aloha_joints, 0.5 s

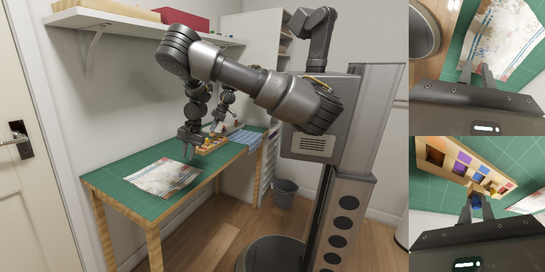R joints 104 49 -110 125 -59 -16 134, 515 -255 893, 38 20 -90, -47 88 -1, 20. L joints 116 14 -124 117 -57 -1 98, 498 130 891, 20 0 -98, 98 0 20, 22. Torso joints 663. Base. Camera 158 826 1263, 33 -88 -34, -94 -35 0
[2.020, 0.249, -2.158, 2.040, -0.995, -0.012, 1.717, 0.20, 1.821, 0.861, -1.920, 2.181, -1.038, -0.276, 2.335, 0.18, 0.663, 0.000, 0.000, 0.000]

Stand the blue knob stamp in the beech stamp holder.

[2.021, 0.251, -2.157, 2.041, -0.994, -0.011, 1.716, 0.20, 1.759, 0.817, -1.944, 2.168, -1.002, -0.357, 2.368, 0.01, 0.662, 0.000, 0.000, 0.000]
